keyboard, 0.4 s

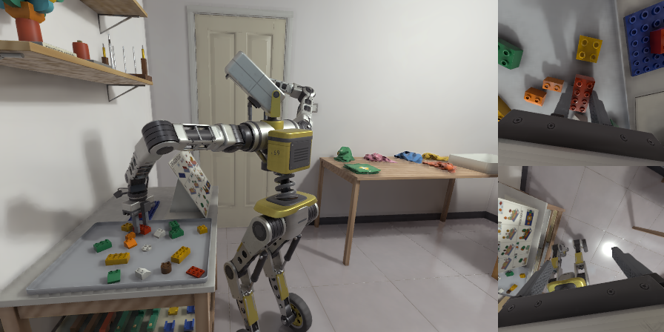R 54 74 1424, 0 100 0, 75 0 66, 110. L -416 473 852, 0 100 0, 40 0 91, 30. Base. Camera 503, 0 25 97, 100 -1 0

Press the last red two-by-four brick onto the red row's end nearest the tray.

L> a15 r31 w33 e14 x30
